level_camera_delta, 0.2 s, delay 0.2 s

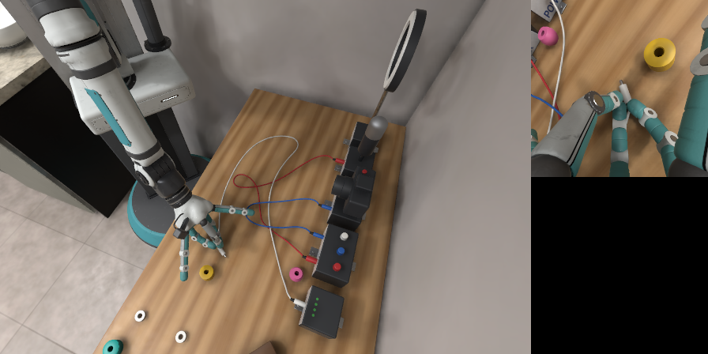R -134 686 223, 50 73 -47, -53 68 50, 6, tips 0 -7 147, 113 -36 129, 11 14 147, -5 7 149, -113 -37 129. Camera 719, -1 85 53, 100 1 0

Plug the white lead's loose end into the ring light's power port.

R500479501500500500494t500507498i499501501m497497498r505494499l503501503
